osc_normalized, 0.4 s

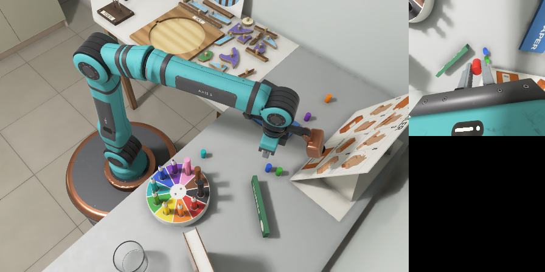R 688 15 178, 1 0 -100, -3 100 0, 20. Base. Camera 704 -513 1027, -22 50 -84, 92 39 -1

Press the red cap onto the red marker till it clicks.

[-0.290, -0.503, 0.045, -0.002, 0.000, -0.149, 1.00, 0.000, 0.000, 0.000]
